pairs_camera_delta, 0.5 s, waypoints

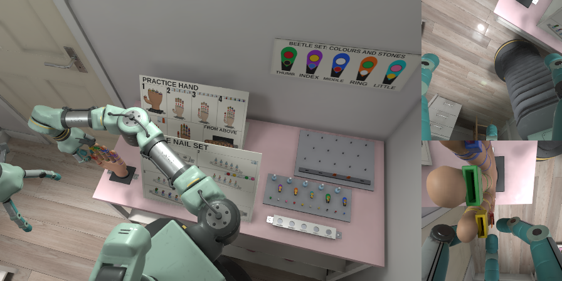R -447 48 1142, 19 46 87, -72 67 -20, 15, tips 0 -16 146, 14 8 146, -13 8 146. L -478 149 827, 8 49 87, 73 -62 28, 142, tips 0 82 147, 71 -41 147, -71 -41 147. Base. Camera 1149, -8 -49 -87

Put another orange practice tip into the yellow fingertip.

R: position x=-3 y=-20 z=-35 grip=+2 thumb thumb_x=+0 thumb_y=+0 thumb_z=+0 index index_x=+1 index_y=+1 index_z=+0 middle middle_x=-1 middle_y=+1 middle_z=+0 | L: position x=+0 y=+0 z=+0 | base forward=+0 left=+0 turn_left=+0.0
